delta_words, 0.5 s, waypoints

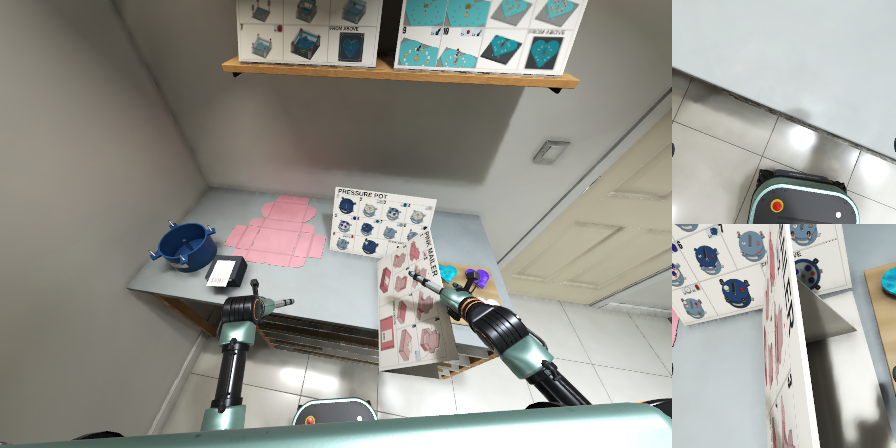R 299 622 321, -11 63 77, 93 35 -15, 126, tips 0 -76 145, 12 73 147, -12 74 147. L -226 748 298, -1 91 41, 98 -7 18, 126, tips 0 75 145, 12 -74 147, -12 -74 147. Base. Head -3 48. Camera 1676, 0 74 67, 100 0 0

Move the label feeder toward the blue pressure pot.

R left 20 up 73 away 67 tipaway 3 ccw 4 tipright 3 close 20t500513500i500488500m500487500 L right 1 B500500500
